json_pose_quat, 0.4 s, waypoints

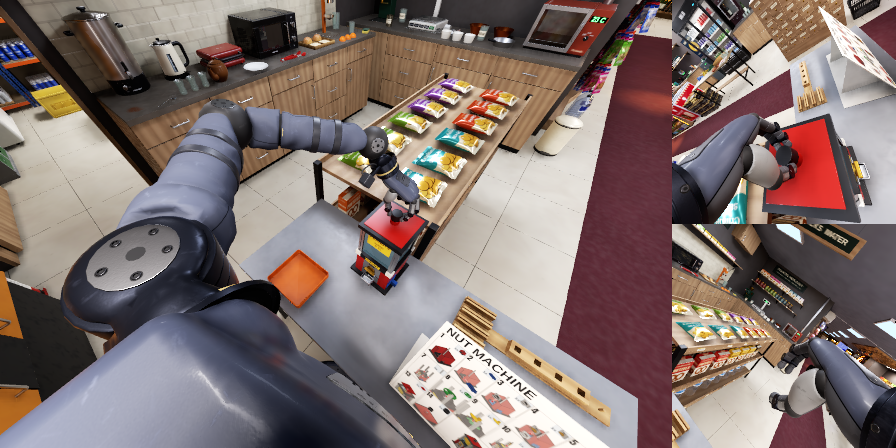R 459 -370 559, 51 24 -82, 75 34 57, 37, tips 15 20 124, 23 73 125, 6 73 126, -10 40 66, -21 39 60. L 541 185 330, 0 1 -100, -32 95 1, 23, tips 16 -28 124, 24 -65 125, 6 -66 125, -10 -42 56, -22 -42 51. Base. Head 40 52. Camera 107 49 823, 47 40 -79, 65 -76 0
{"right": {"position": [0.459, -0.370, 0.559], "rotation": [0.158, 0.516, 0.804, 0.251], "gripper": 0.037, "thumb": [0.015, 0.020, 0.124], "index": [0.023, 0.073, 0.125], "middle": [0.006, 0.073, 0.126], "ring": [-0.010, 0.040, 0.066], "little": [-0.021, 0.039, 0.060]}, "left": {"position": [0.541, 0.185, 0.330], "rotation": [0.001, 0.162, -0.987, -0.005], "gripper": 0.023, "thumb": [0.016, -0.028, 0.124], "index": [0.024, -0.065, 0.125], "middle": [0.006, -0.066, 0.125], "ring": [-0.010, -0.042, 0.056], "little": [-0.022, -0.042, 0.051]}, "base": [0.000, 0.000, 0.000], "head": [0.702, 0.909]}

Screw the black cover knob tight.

{"right": {"position": [0.460, -0.370, 0.560], "thumb": [0.014, 0.020, 0.124], "index": [0.024, 0.072, 0.125], "middle": [0.006, 0.072, 0.126], "ring": [-0.010, 0.040, 0.065], "little": [-0.021, 0.039, 0.059]}, "left": {"position": [0.541, 0.185, 0.332], "rotation": [0.001, -0.228, -0.974, -0.005], "gripper": 0.007, "thumb": [0.016, -0.051, 0.116], "index": [0.023, -0.056, 0.122], "middle": [0.006, -0.056, 0.121], "ring": [-0.010, -0.042, 0.057], "little": [-0.021, -0.041, 0.052]}, "base": [0.000, 0.000, -0.001]}
